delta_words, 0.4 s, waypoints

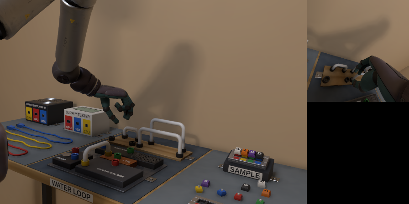R -98 223 949, 30 94 16, 83 -34 44, 21, tips 15 29 124, 23 64 125, 6 65 125, -10 40 66, -21 39 59. Camera 328, 1 17 98, 100 -4 0

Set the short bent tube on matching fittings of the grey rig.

R right 21 down 12 away 60 ccw 29 close 1t500500500i500500500m500500500r500500500l500500500
